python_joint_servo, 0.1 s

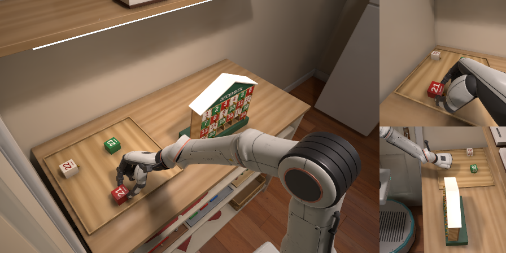R joints -7 10 125 73 29 -68, 591 213 46, -6 50 -86, 99 13 0, 20, tips 21 37 176, 22 96 177, 9 61 101, -14 57 90, -30 55 81. Torso joints 448. Base. Camera 89 345 852, 55 -44 -71, -58 -81 6
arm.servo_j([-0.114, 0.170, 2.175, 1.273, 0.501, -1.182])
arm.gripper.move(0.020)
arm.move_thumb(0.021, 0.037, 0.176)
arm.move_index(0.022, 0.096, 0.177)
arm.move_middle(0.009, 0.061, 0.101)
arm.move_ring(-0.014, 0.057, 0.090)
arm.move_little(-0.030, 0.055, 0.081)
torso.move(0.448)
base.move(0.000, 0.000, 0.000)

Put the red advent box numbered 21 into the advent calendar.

arm.servo_j([-0.113, 0.136, 2.170, 1.183, 0.503, -1.076])
arm.gripper.move(0.005)
arm.move_thumb(0.023, 0.060, 0.170)
arm.move_index(0.025, 0.072, 0.170)
arm.move_middle(0.009, 0.061, 0.096)
arm.move_ring(-0.015, 0.057, 0.086)
arm.move_little(-0.029, 0.056, 0.078)
